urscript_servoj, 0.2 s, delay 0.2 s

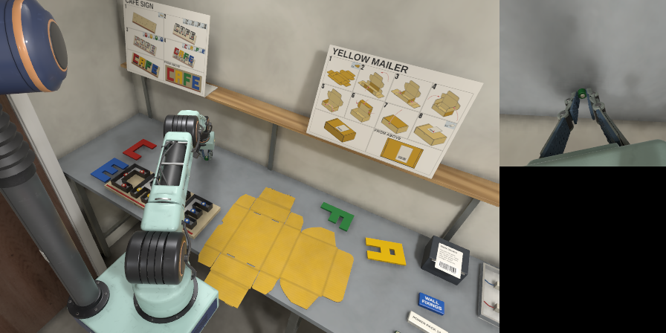R joints -31 74 -1 53 0 29 1, 695 396 805, 36 21 -91, -50 86 0, 19. Torso joints 394. Base. Camera -203 -332 1760, 66 36 -66, 52 -85 5
servoj([-0.5462, 1.2829, -0.0129, 0.9192, 0.0019, 0.5104, 0.0170])
rq_move(221)
set_torso([0.394])
set_base([0.000, 0.000, 0.0000])

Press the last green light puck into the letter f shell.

servoj([-0.4046, 1.1726, 0.1884, 1.1580, -0.0555, 0.4119, -0.3161])
rq_move(239)
